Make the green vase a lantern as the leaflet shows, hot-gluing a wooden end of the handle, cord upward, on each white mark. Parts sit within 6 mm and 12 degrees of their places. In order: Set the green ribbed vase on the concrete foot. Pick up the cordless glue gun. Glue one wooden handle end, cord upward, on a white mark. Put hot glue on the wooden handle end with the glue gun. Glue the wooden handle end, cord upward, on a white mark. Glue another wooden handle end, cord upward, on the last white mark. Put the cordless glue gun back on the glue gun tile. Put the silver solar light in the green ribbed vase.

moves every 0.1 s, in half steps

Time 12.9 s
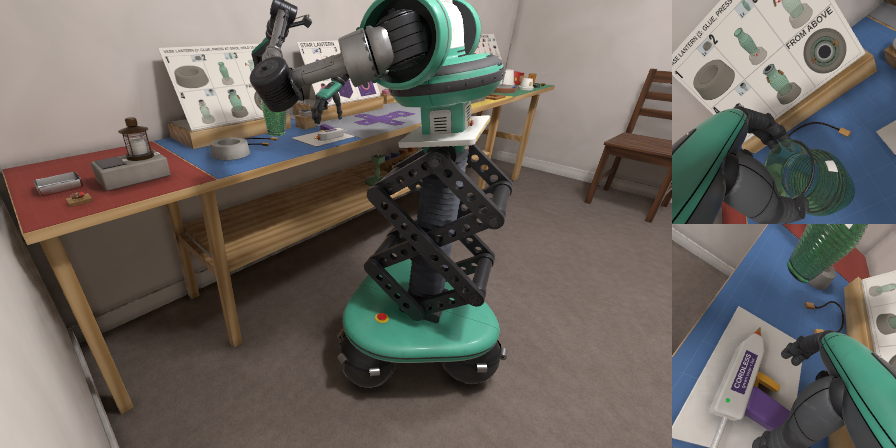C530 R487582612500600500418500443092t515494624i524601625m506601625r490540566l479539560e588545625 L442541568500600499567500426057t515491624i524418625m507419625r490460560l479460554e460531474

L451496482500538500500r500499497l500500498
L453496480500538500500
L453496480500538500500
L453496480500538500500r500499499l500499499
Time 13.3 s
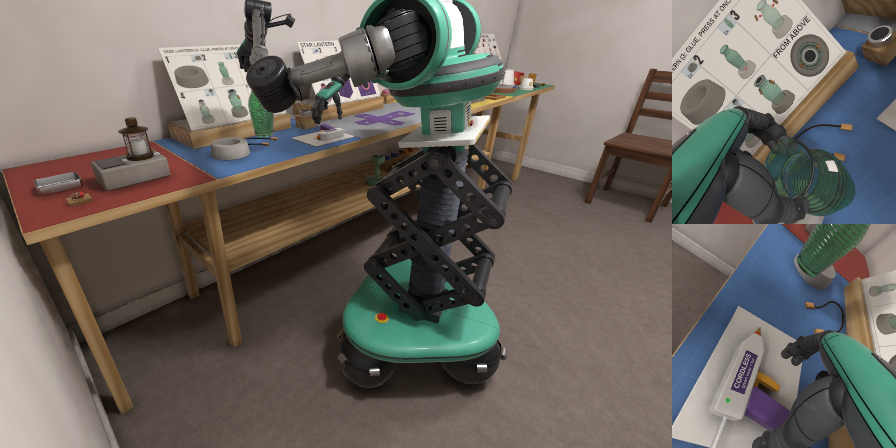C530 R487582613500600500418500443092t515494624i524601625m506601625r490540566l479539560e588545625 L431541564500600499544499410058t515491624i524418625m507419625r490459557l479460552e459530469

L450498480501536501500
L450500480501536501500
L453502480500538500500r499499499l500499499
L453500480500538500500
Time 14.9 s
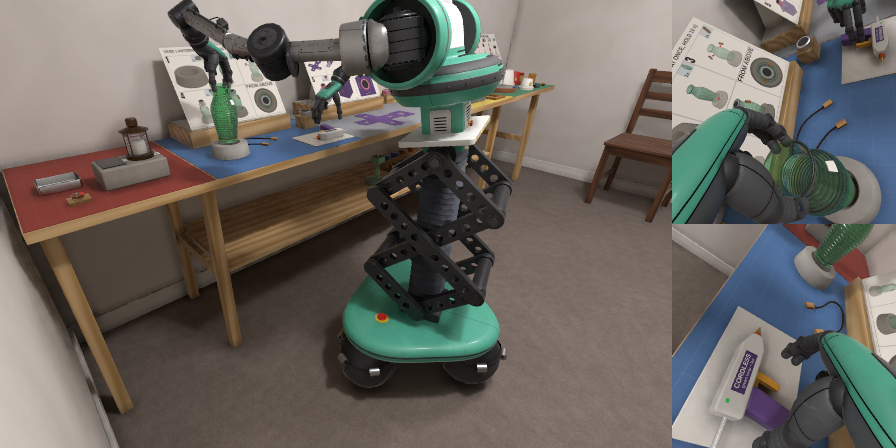C530 R487582613500600500418501443092t515494624i524601625m506601625r490540566l479539560e588545625 L404543554500600500474500403058t515491624i524419625m507419625r490458556l478458551e459515483

R501520496t500506500i500495500m500495500 L500512500
R501540493 L501526501
R500548494499500501500t500506500i500495500m500495500 L501532501
R500542497t500506500i500496500m500495500 L501526501499500501500
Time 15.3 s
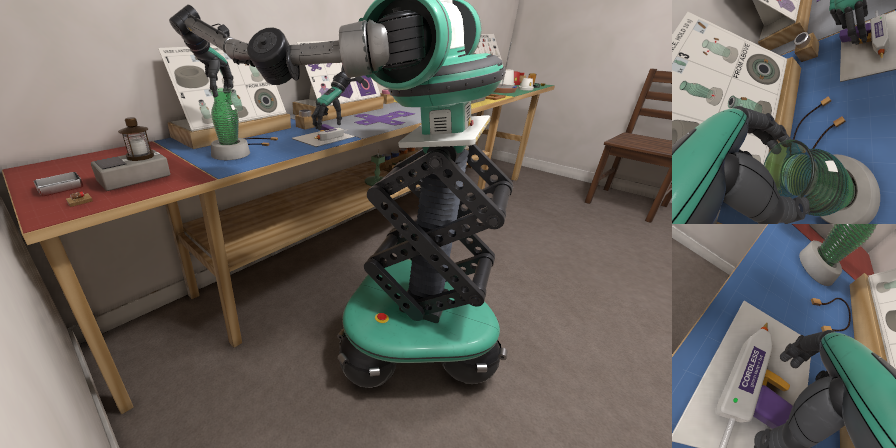C530 R487588612500600500418500443081t515500624i524595625m506596625r490540566l479539560e588547623 L404548554500600500474500403058t515491624i524419625m507419625r490458556l478458551e459518483

R500534497t500506500i500495500m500495500 L501520501
R501526499t500506500i500495500m500495500 L501514501
R501512499t500506500i500495500m500495500 L501510499
Rt500505500i500495500m500495500 L501510499
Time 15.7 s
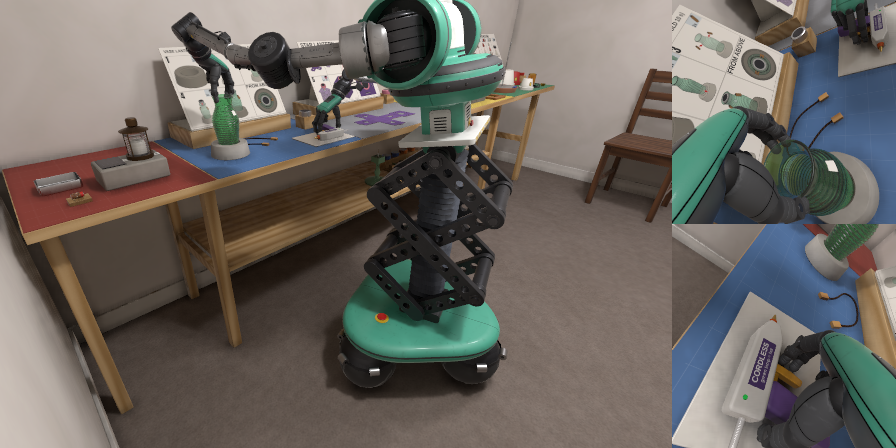C530 R487594611500600500418500443068t515506624i524590625m506590625r490540566l479539560e589548622 L404552555499600500475500403057t515491624i524419625m507419625r490458556l478458551e459520482

Rt500505500i500495500m500495500
R501500501t500505500i500495500m500495500
Rt500505500i500495500m500495500
Ri500495500m500495500
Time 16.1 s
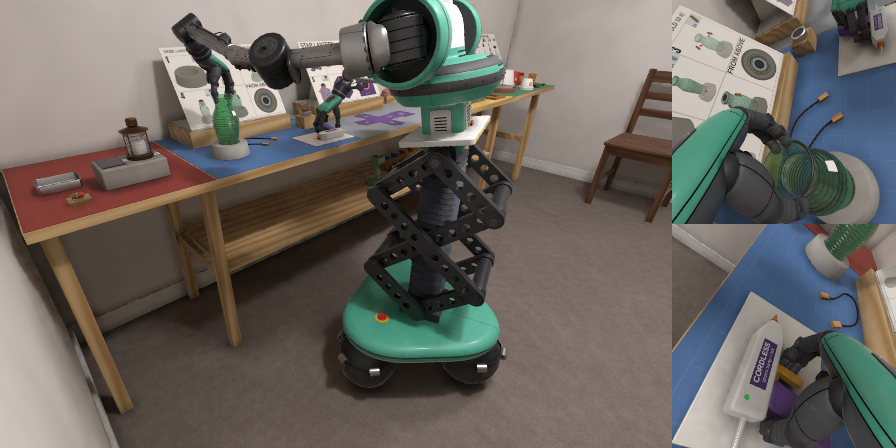C530 R487594611500600500418500443056t515512624i523583625m506584625r490540566l479539560e589548622 L404552555499600500475500403057t515491624i524419625m507419625r490458556l478458551e459520482

Rt500504500i500495500m500495500
Ri501500500m500495500 L501506499t501484499i499508500m500508499r500499500
Rt500502500i500499500m500499500 Lt500494500i500503500m500503500
Rt500507500i500497500m500498500r500501498l500501498 Lt500501500i500499500m500499500r500501500
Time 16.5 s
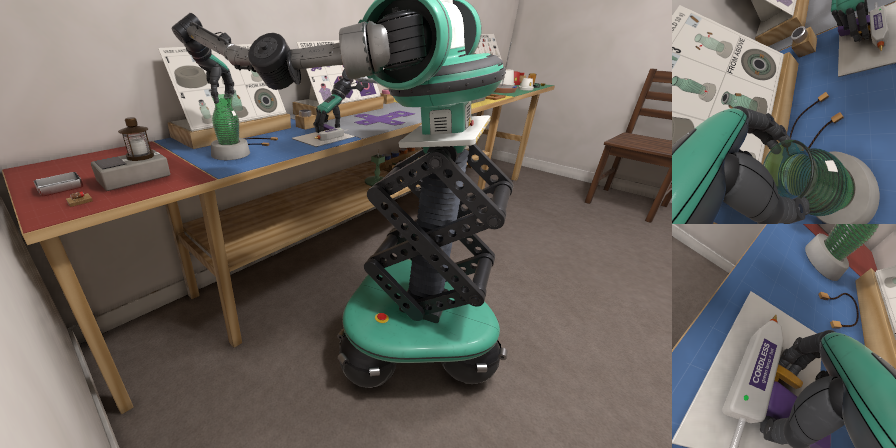C530 R487594611500600500418500443053t515513624i524581625m506581626r490540566l479539560e589548622 L404552555499600500475500403059t515492624i524419625m506419625r490457556l478458551e459520482

Rt500508499m500498499r500500497l501500497 Lt500501500i500499500m500499500r500501500
Rt500508499i500496500m500496499r500500497l501500497 L500502500t500502500i500498500m500498500
Rt500508499r500500497l501501497 L500492500t500502500i500497500m500498500
Ri499495499m500495499r500500497l501500498 L501482499t500505500i500493500m500493500r500500501l500501501
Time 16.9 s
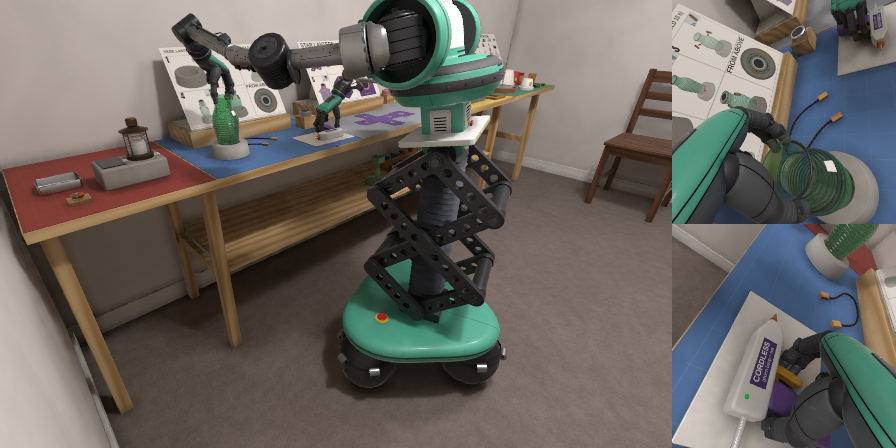C530 R487594611500600500418500443050t515515624i524580626m506580625r490540562l479540556e589548622 L404552555499600500474499403064t515494624i524416625m507416625r490458556l478458551e459520482

Rr500500497l500500498 L501470499t500505500i500493500m500493500r500502503
Rr500500497l500500498 L500462500t500503500r500501506l501502505
L500454500t501500500r500501504l501501504
L501454499t500499500r500500503l501502504
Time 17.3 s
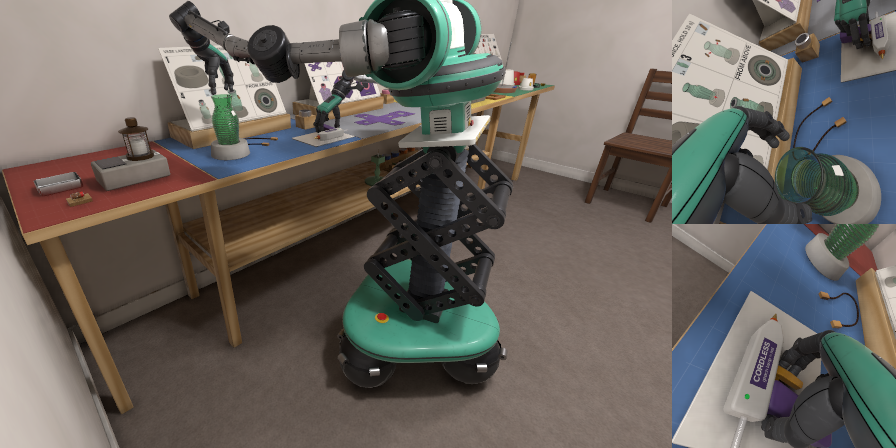C530 R487594611500600500418500443049t515515624i523579625m506579625r490540559l479540554e589548622 L404544555499600500474499403073t515498624i524410625m507410625r490460561l479460555e459516483

Ri500497500r500501499l500501498 L501468499r500500502l501501503
Lt500499500r500500502
L500498500r500500502l500500502
Rm500497500r500501499 Lr500500502
Lr500500502l500500501
Lt500502500i499498500m499505499
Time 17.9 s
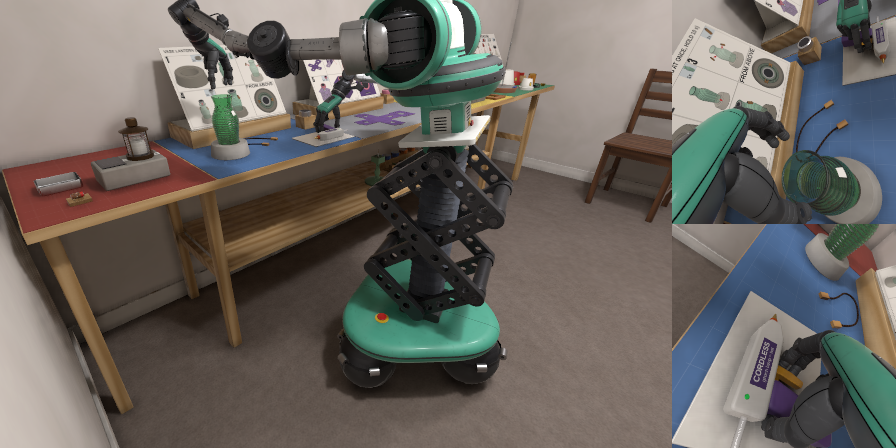C530 R487594611500600500418500443049t515515624i524579625m506580625r490541558l478541552e589548622 L404541555499600500475499403072t515497624i524410625m507410625r490460565l479461558e459514484

Rr499501499 Lt500506500i496492500m498522491
Lt500512499i493488499m499542470l500500501
Lt500513498i493488498m500539455r500500501
Lm502523463
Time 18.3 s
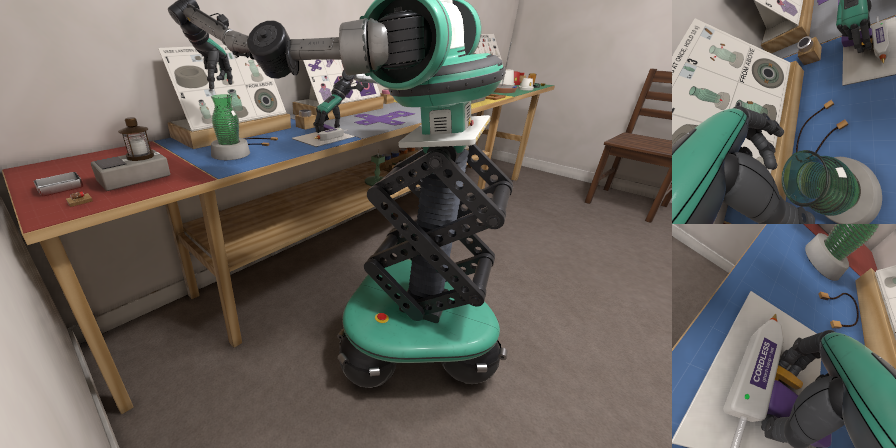C530 R487594611500600500418500443049t515515624i524579625m506580625r490542557l478541552e589548622 L404541555499600500474499403068t515507624i518398625m505450597r490460566l478461559e459514484

Lt500505499
Lm500502493
Li499499500m500500495
hold
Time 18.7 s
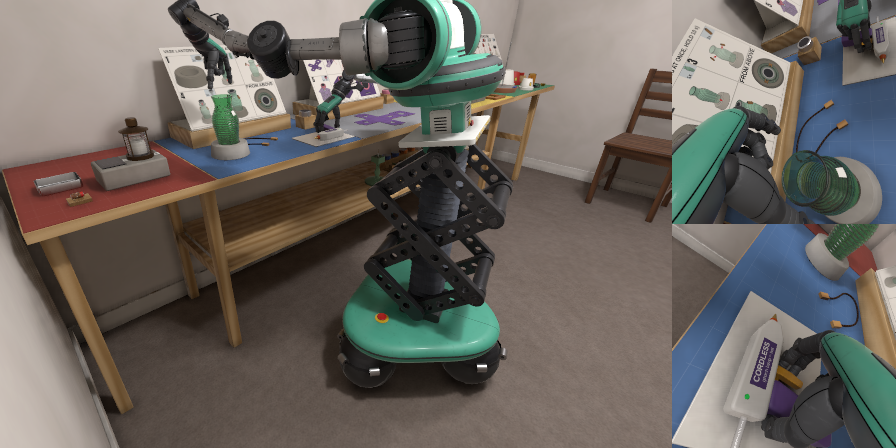C530 R487594611500600500418500443049t515515624i524579625m506580625r490542557l478541552e589548622 L404541555499600500474499403072t515512623i516395624m506457576r490460566l478461560e459514484

hold
hold
hold
R500496500 L501500501t500498501i500501500
R500484500 L513504512501500501500t500488502i500506502
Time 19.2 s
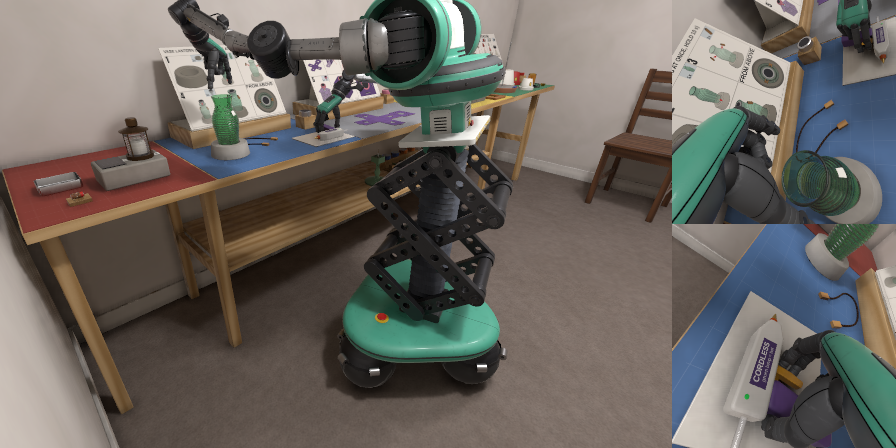C530 R487594611500600500418500443049t515515624i524579625m506580625r490542557l478541552e589548622 L405541555499600500475499403071t515512623i515395624m506456574r490460566l478461560e459514484

R500466500 L526508525503502506500t500484501i500511502e498524482
R500438500 L542512537503502511500t500486499i500515499
R499416499497502497500 L551514545503502514500t500490494i500512497
R504422498488506489500 L560520551505502513500t500490488i500509491
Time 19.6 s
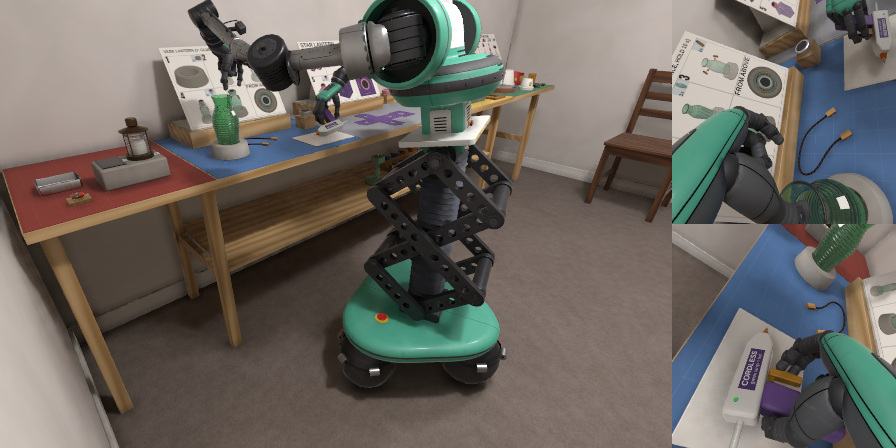C530 R487580611501600498418500443049t515515624i524579625m506580625r490542557l478541552e588545624 L413544563491600502473499404045t515493621i515412623m506456574r490460566l478461560e459521480

R507442501478510482500 L558526552505502513500t501489484i501510484
R509468503472514477500 L550542547505500513500t501491488i501511486
R510482501471516475500 L539558537505500510500t501489493i501510491
R510490501471514475500 L529572527503502506500t501490497i501510497
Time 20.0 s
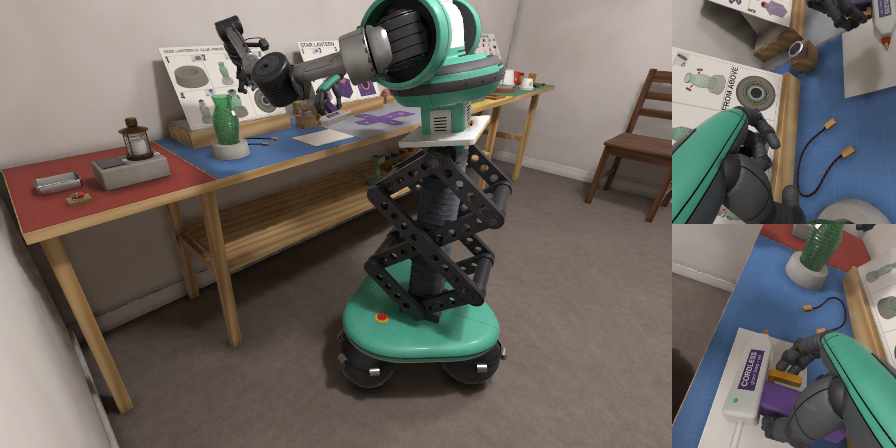C530 R490574611516596478413503451049t515515624i524579625m506580625r490542557l478541552e584544625 L423554572484599505473500404025t516480607i516425608m506456574r490460566l478461560e461529479

R510490501471514475500 L523576522503502506500t501494499i501506500
R510490501471516475500 L520578519502500507500t501499500i501505500
R513492501471516475500 L522578518502500507500t500501500
R511492502471514475500 L523578519
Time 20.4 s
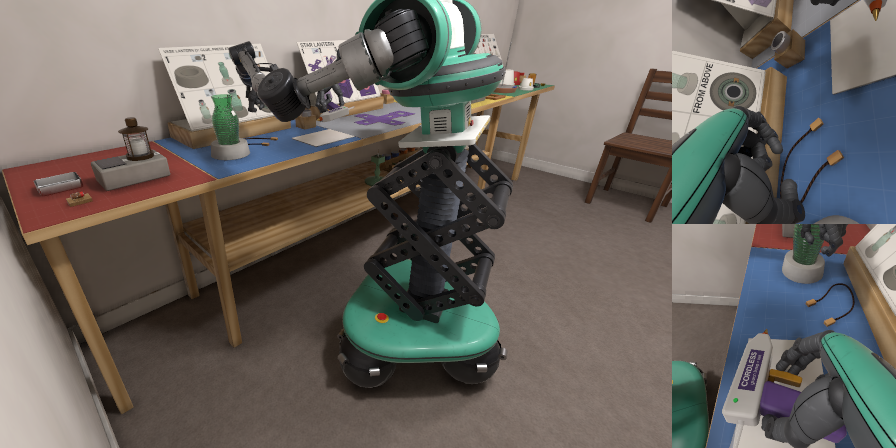C530 R493572611528586457409510460049t515515624i524579625m506580625r490542557l478541552e580545625 L427570576479598506472500404018t517477607i517431608m506456574r490460566l478461560e464538478

R511492502471514475500 L523578519502502504500t500497500
R511492500471514475500 L520574516503500506500t500498499i500503499r500500499
R513492501471516475500 L517564514503500506500t500499500i500501500r500499500
R513492501471516475500 L514548511t500498499i500503499r500500499e510514501
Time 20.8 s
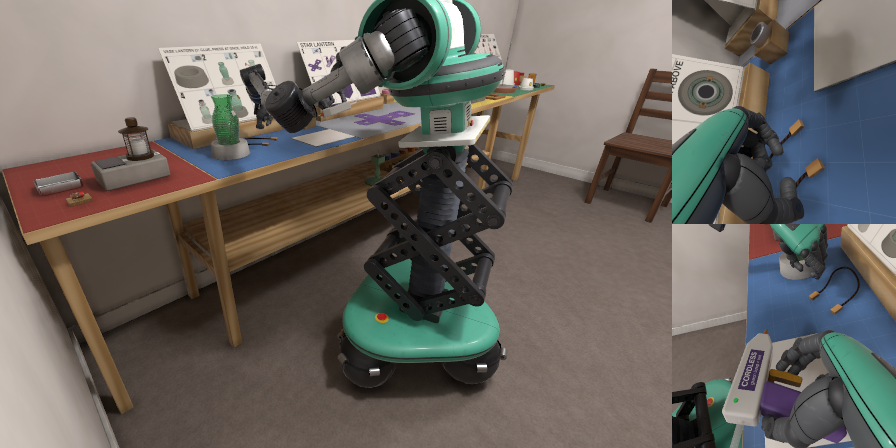C530 R495570610536568437407518467049t515515624i524579625m506580625r490542557l478541552e578546624 L431585580477597507472500404016t517475606i517433607m506456574r490460566l478461560e467545478

R513494501471514475500t502507500i500497500 L510536510500500503500t500499500i500499500r500500501
R513496501471514475500 L506518505
R514496500471514475500
R514494500471514475500
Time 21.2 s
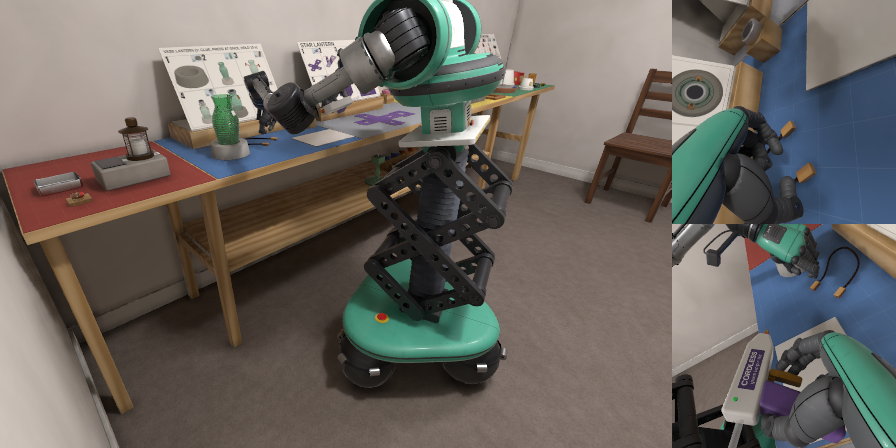C530 R498568610539546420408527471049t516516625i524580625m506580625r490542557l478541552e578547623 L432588581476597507472500404015t517474606i517432607m506456574r490460566l478461560e468546479

R514494500472514477500
R514494500472516477500
R516494498471516475500
R516494498471514475500
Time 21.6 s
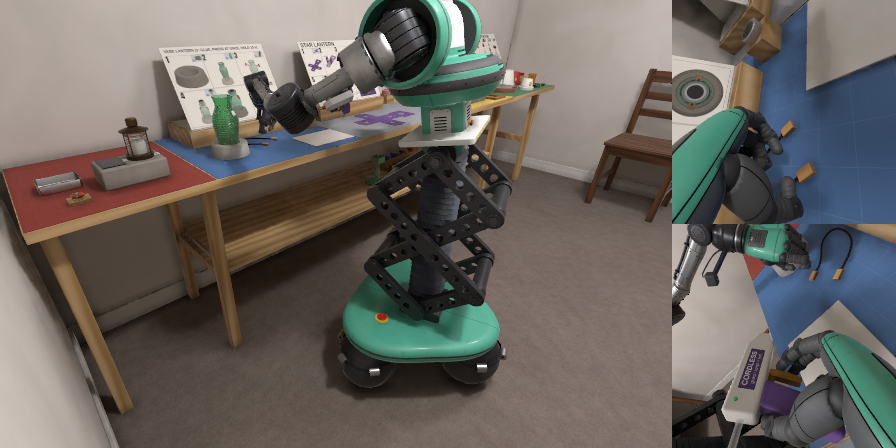C530 R501567609536522409411537474049t516516625i524580625m506580625r490542557l478541552e580548623 L432588581476597507472500404015t517474606i517432607m506456574r490460566l478461560e468546479

R516496498472512477500
R511496500477512481500
R508496500483508486500
hold
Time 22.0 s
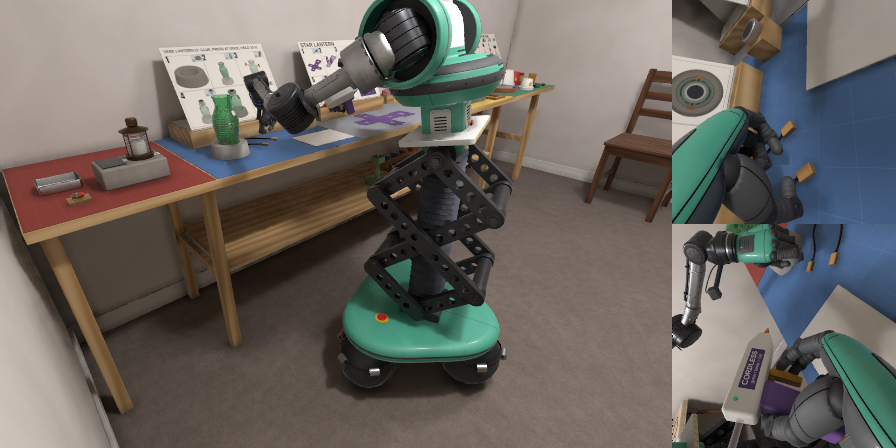C530 R503565609531504405414544474049t516516625i524580625m506580625r490542557l478541552e583550622 L432588581476597507472500404015t517474606i517432607m506456574r490460566l478461560e468546479

R501498499497502497500
hold
R501500499500500500500
L500504500
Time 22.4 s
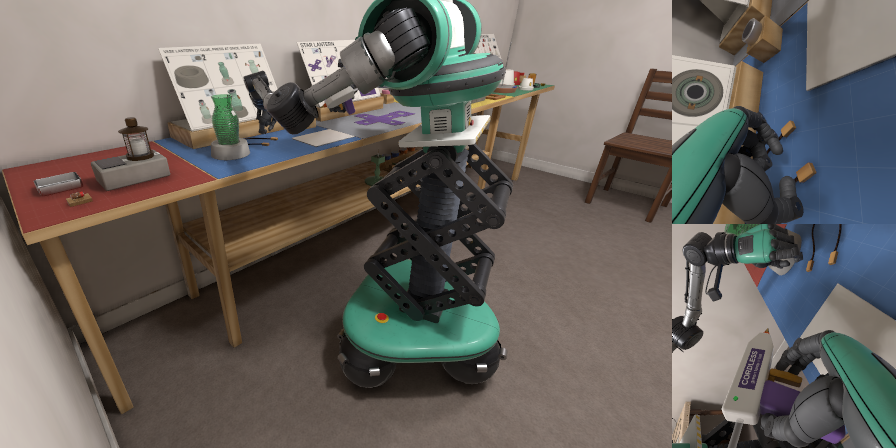C530 R503565609530503405414545474049t516516625i524580625m506580625r490542557l478541552e584550621 L432588581476597507472500404015t517474606i517432607m506456574r490460566l478461560e468546479

L494522503500502500500
L492542506501502501500
L489550506501502501500
Rt500506499 L490548505
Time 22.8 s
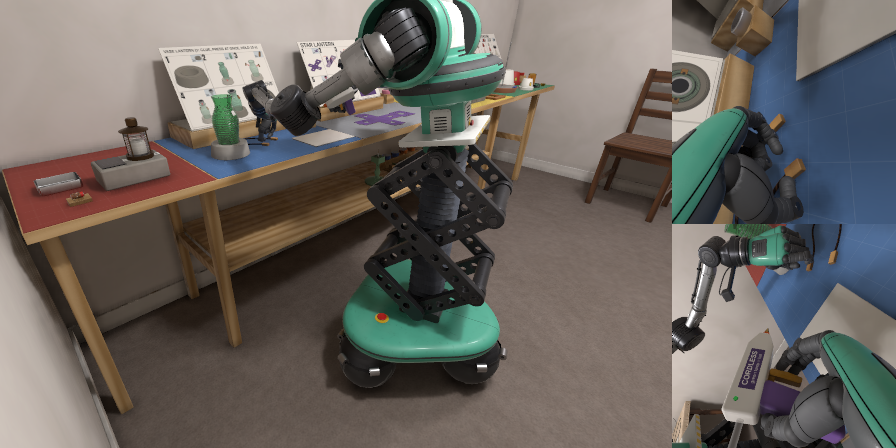C530 R503565609530503405414545474049t516516625i524580625m506580625r490542557l478541552e584550621 L430597582475597508471500404015t517474606i517432607m506456574r490460566l478461560e470547481

L492538503
L494528503
hold
R500498500 L499504499
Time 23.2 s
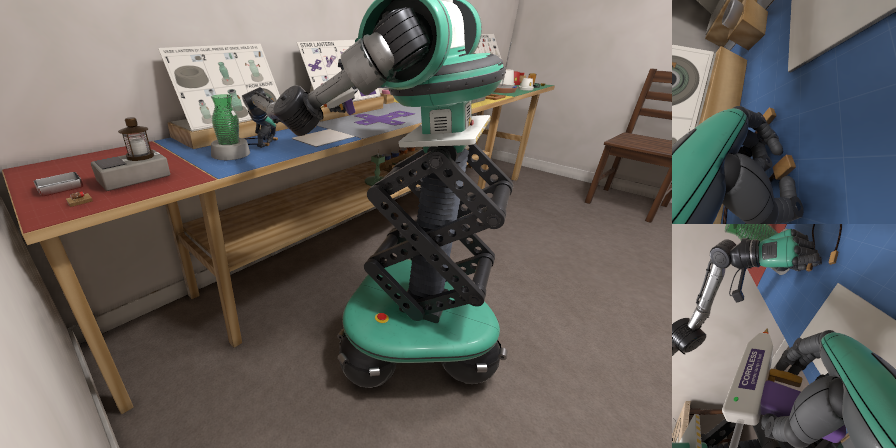C530 R503565609530503405414545474049t515516624i524580625m506580625r490542557l478541552e584550621 L429601583475597508471501404015t517474606i518433607m506456574r490460566l478461560e471548484

Li499499501
hold
Lt501498500i500501501
Lt501495500i500504501
hold
Li500504501
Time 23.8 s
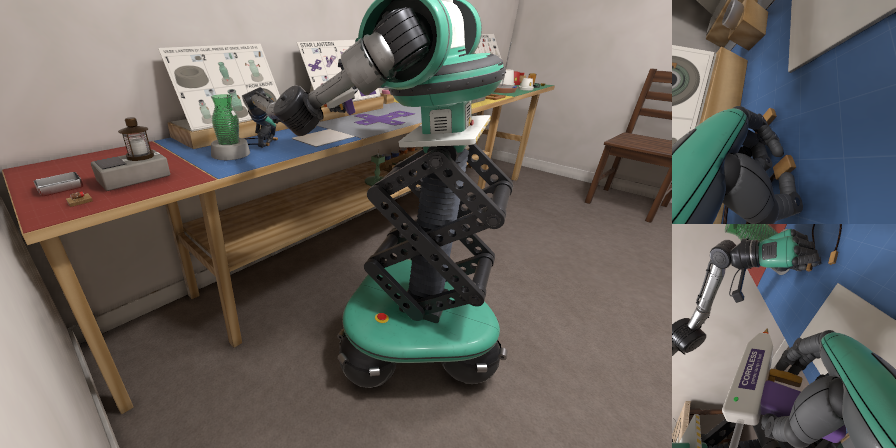C530 R503565609530503405414545474049t515516624i524580625m506580625r490542557l478541552e584550621 L429601583475597508471501404009t518470606i518436607m506456574r490460566l478461560e471548484

Li501504501
Lt500499501i501504501
Lt500498501i501504501
L500504497t500497500i500504501
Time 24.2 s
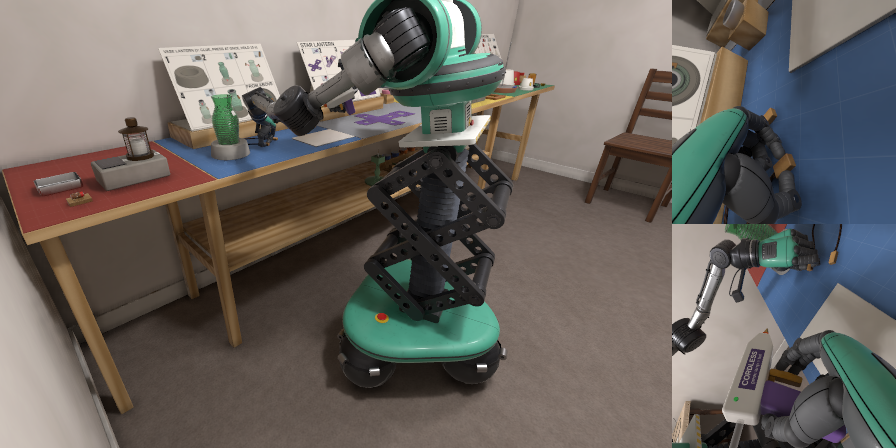C530 R503565609530503405414545474049t515516624i524580625m506580625r490542557l478541552e584550621 L429601583475597508471501404005t518468607i519439608m506456574r490460566l478461560e471548484

Lt500497500i500504501
Lt500500499i500501499r500500499
Lt500498498i500503498m500500497r500500497l501499498
Lt500497498
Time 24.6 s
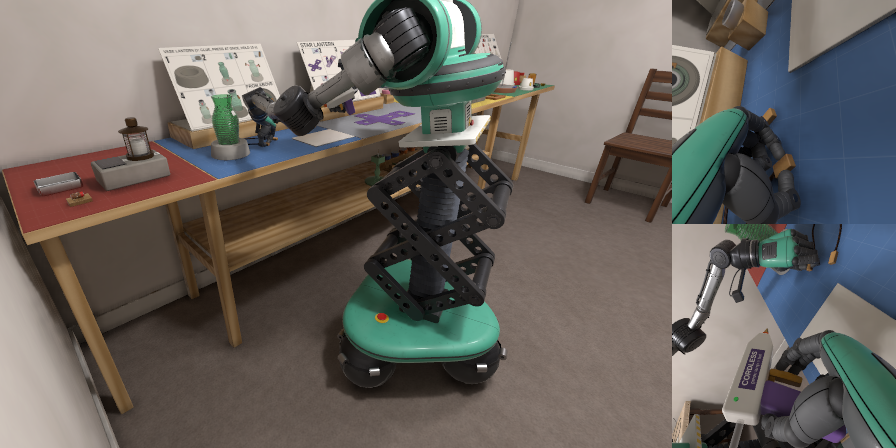C530 R503565609530503405414545474049t515516624i524580625m506580625r490542557l478541552e584550621 L429601583475597508471501404004t517467606i518441607m506456573r490460565l479461559e471548484

Lt501496498i501504499m500500497r500500497l501499497
Lm500500497r500500497l501500497
Lm500500497r500500497
Li500505499m500500497r500500497l500500498
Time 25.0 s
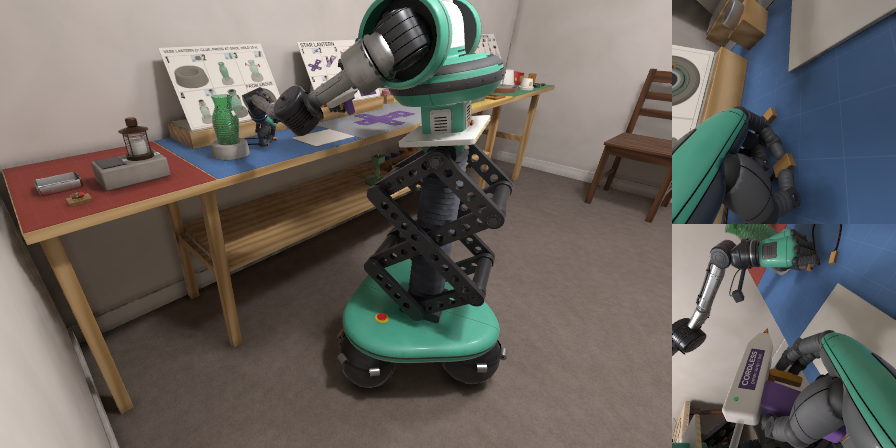C530 R503565609530503405414545474049t515516624i524580625m506580625r490542557l478541552e584550621 L429601583475597508471501404004t518467606i519440607m506456569r490460561l479461555e471548484

Lm500500497r500500497l500500498
L500502497
L500494497499500501500m500500497r500499497l500499498
L500482497500500503500
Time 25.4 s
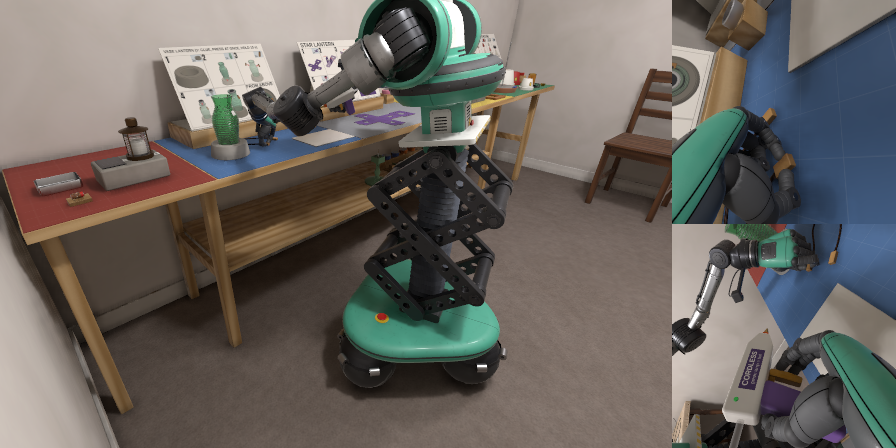C530 R503565609530503405414545474049t515516624i524580625m506580625r490542557l478541552e584550621 L429600582475596508471500404004t518467606i518441608m506456565r490459558l479460553e471548483

L500460497502498507500t500497499i501504498m500500497l500499498
L504442493502498513500t499499500i500502499m500499499r499498499l500499499
L516436474504496523500m500500501r500499501l500500501
R498498496 L530440451505496532500m500500503r500500502
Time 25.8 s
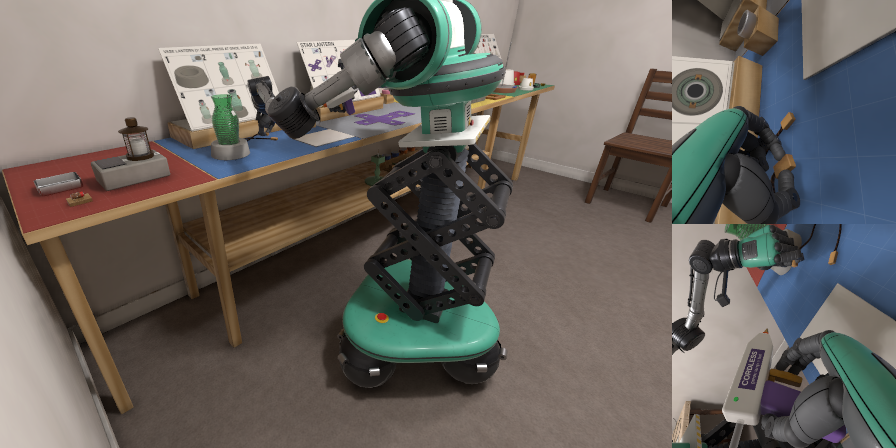C530 R503565609530503405414545474049t515516624i524580625m506580625r490542557l478541552e584550621 L430589579463592509473499404004t517467607i518441608m506456565r490458558l478459552e469548476

R484498479497506500500 L539450435507494537500t500498499l501501502
R466496460494512500500e505508494 L540456431507494537500i501503498
R450496442492518500500 L535462431505494538500i501504498
R438496431490520499500 L526466431505494538500t501497498m500500499r500499499l500499499
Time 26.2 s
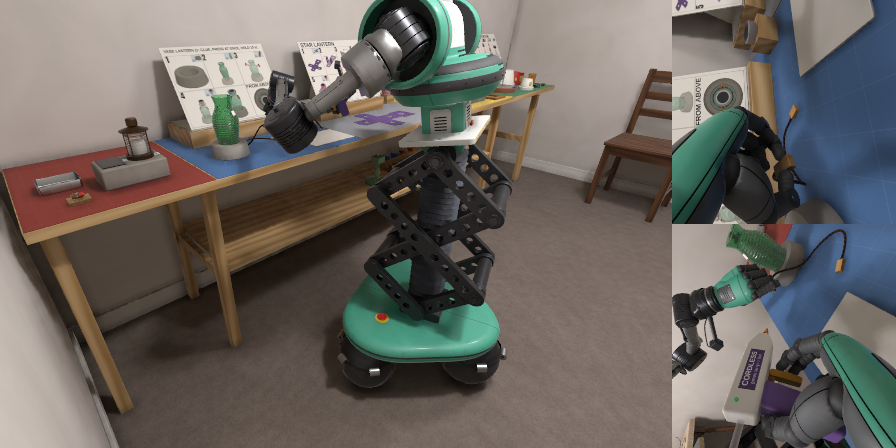C530 R495565600522499402412544480049t515516624i524580625m506580625r490542557l478541552e584552620 L437579565439578512477497403004t517467606i519441608m506456567r490459559l479460554e470551456

R431498424489522498500 L513476430505494538500t501496498m500500498
R430496423489524498500 L501482429505494538500r500499498l500499498
R431494421489526500500 L494486431507494539500i501504498m500499498r499499498
R430496420489526500500 L491488431507492539500m500499498
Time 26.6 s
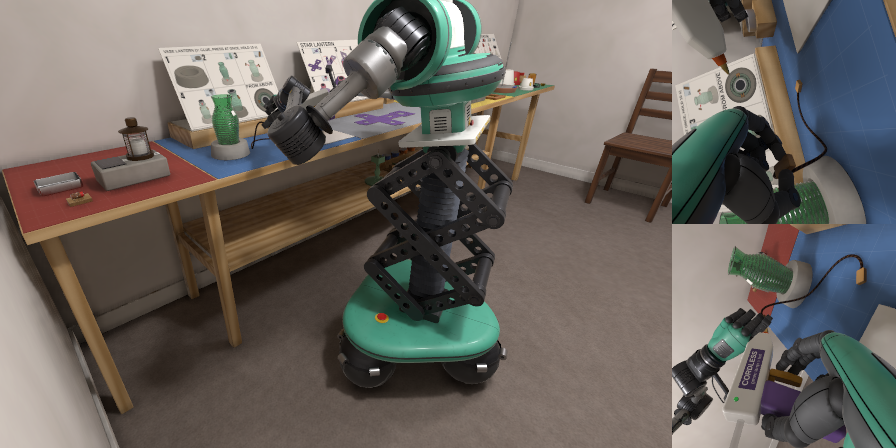C530 R480563584506491401410543491049t515516624i524580625m506580625r490542557l478541552e582558615 L436575551420558513482497402004t518467606i519441608m506455564r490457557l479459552e475552440

R430496420487524499500 L487490432507492539500e532494431
R430496420487524499500 L480492434506494541500
R430496420489526498500e478524471 L467498442504494539500
R430496420489526498500e475522471 L453500448505494538500
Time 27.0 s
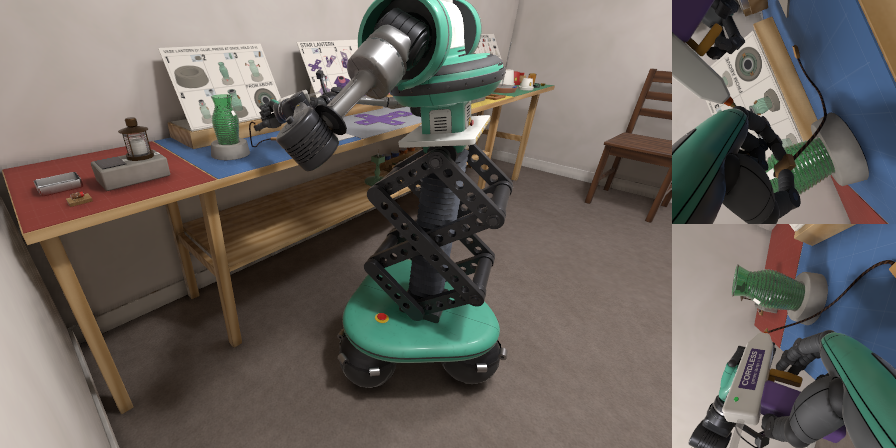C530 R464562568489482402410544502049t515516624i524580625m506580625r490542557l478541552e578564608 L430572538406534511488498401004t518467606i519441608m506455563r490457557l478459552e482550426

R434496424490524499500 L446502452507492539500
R438496428490522499500 L449504455505494538500
R449494444492518500500 L458504463504496531500
R462496459494514500500 L468504473504496523500t500497499i500504498r500500499l500500499
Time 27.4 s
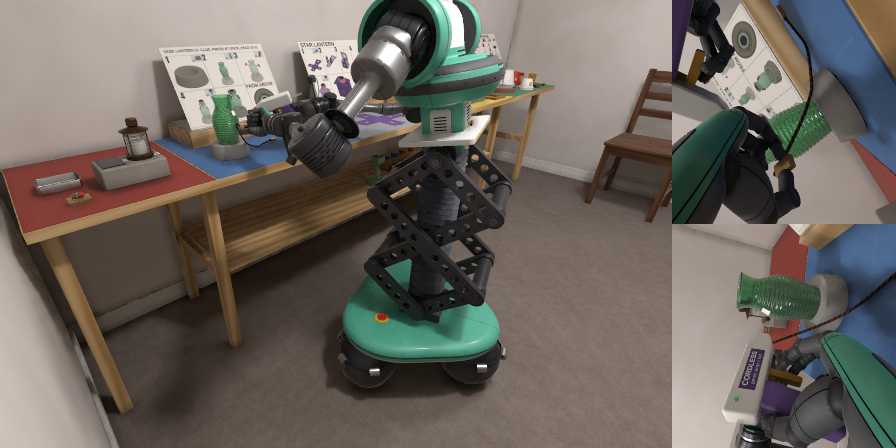C530 R452561555477475406411544510049t515516624i524580625m506580625r490542557l478541552e571569602 L420572529401510508492499400004t518467606i519441608m506455563r490457557l478459552e488552421

R477498472496510499500 L484502485t500498499
R485498481 L496500496500498506500t500499500i500502499m500501502r500500501l500500501
R493498490499504499500 Lm500501503r500501503l501501502
L500500500m500501504l501501503
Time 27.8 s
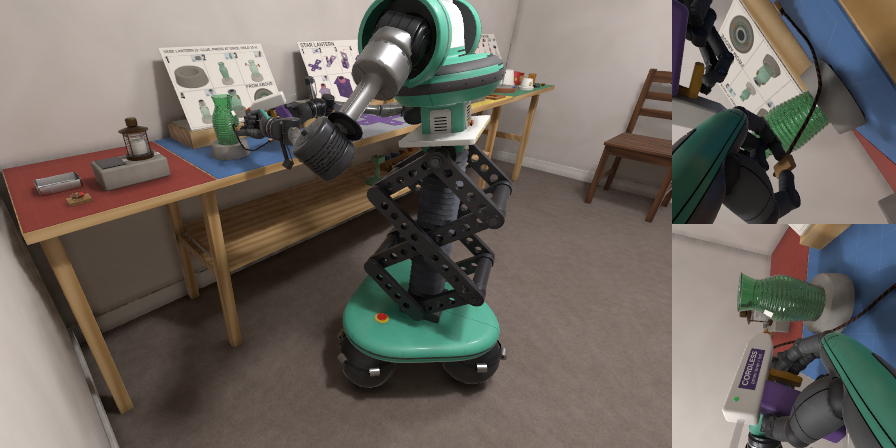C530 R449561552472474408412546513049t515516624i524580625m506580625r490542557l478541552e569570600 L419572528400506507493500400004t518467607i518441608m506456565r490458558l478459553e490553421

Lr500501502
hold
hold
R484496496497502500500
R470496494494504500500
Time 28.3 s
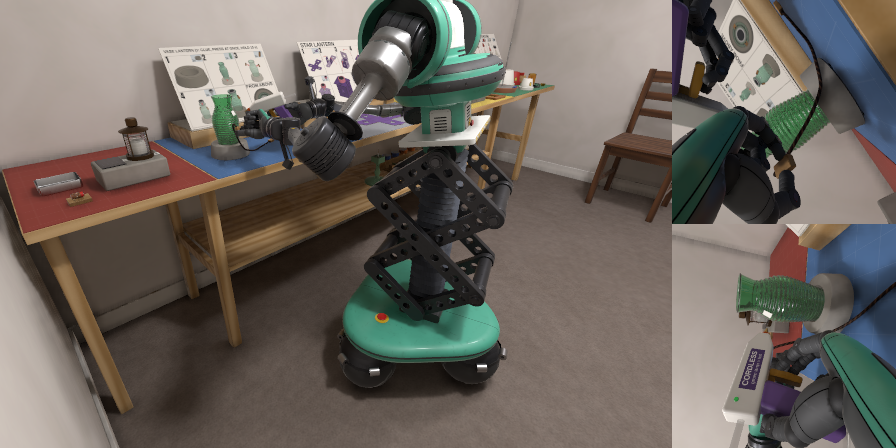C530 R448561552472473408412546514049t515516624i524580625m506580625r490542557l478541552e568570599 L419572528400506507493500400004t518467607i519441608m506456567r490459560l479460554e490553421

R469496495
R477498498499502499500
R484500499499502499500
R487502499
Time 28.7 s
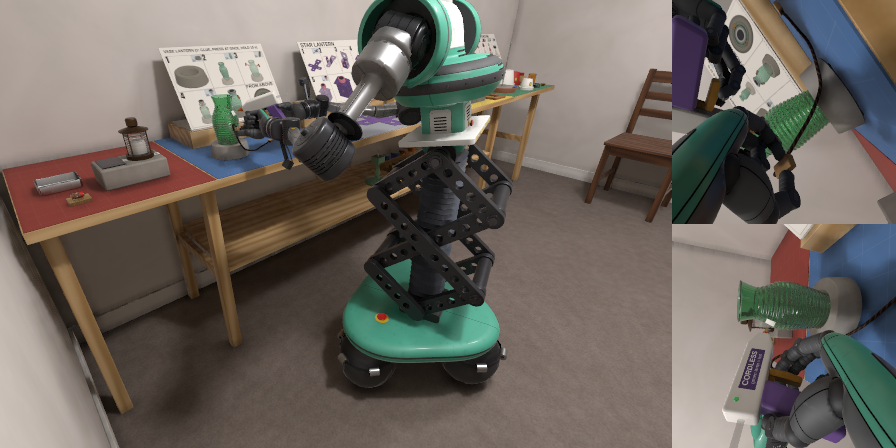C530 R443561551470471409413547514049t515516624i524580625m506580625r490542557l478541552e564570597 L419572528400506507493500400004t518467607i519441608m506456567r490459560l479460554e490553421

hold
hold
hold
hold
Rt502508499i500496500m500495499
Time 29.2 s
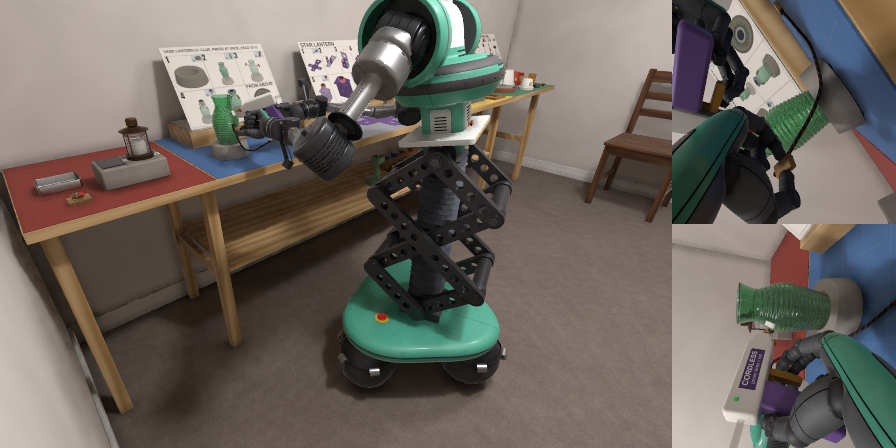C530 R442561551470471409413547514049t515516624i524580625m506580625r490542557l478541552e563570597 L419572528400506507493500400004t518467607i519441608m506456567r490459560l479460554e490553421

Rt502514498i500493499m500493498
Rt502515498i500492499m500492498r500501499l500501500
Rt502516497i500491499m500491498
Ri500491499m500491498l500501499
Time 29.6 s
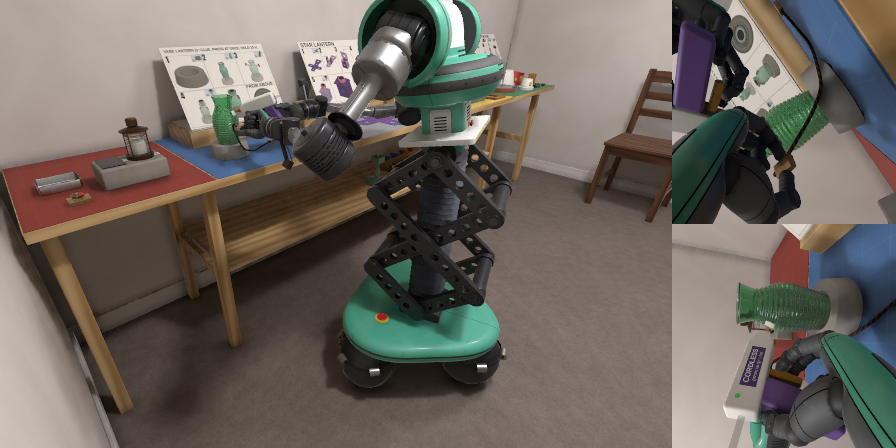C530 R442561551470471409413547514043t516519624i524578625m506578625r490543557l478542552e563570597 L419572528400506507493500400004t518467607i519441608m506456567r490459560l479460554e490553421

Rt501514497m500491498
Ri499492499
hold
Rt500511498i499494500m500494499
Rt500508499i500496500m500495499
